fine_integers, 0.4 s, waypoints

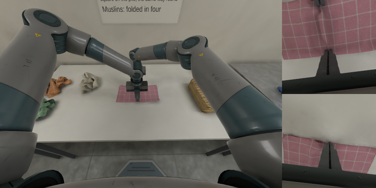R 714 31 19, -3 0 -100, 3 -100 0, 2. L 565 24 20, 5 0 -100, 3 -100 0, 2. Base. Head 0 49. Camera 136 0 575, 66 0 -76, 0 -100 0
71353,3144,1899,-31378,-475,446,193,56515,2445,2034,31391,512,856,247,0,0,0,-7,8503

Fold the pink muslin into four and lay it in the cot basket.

71295,3156,5812,-31382,-476,441,0,56473,2540,5880,31397,507,875,0,2,-20,-1,-7,8476
